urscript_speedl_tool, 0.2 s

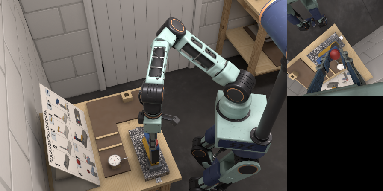R 4 1073 699, 0 100 0, -9 0 -100, 33. Base. Camera 1295, -2 75 66, 100 3 0

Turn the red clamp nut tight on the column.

speedl(in_tool([0.000, 0.000, 0.000, 0.00, 0.00, 0.00]), a=5)
rq_move(255)
set_base([0.000, 0.000, 0.00])
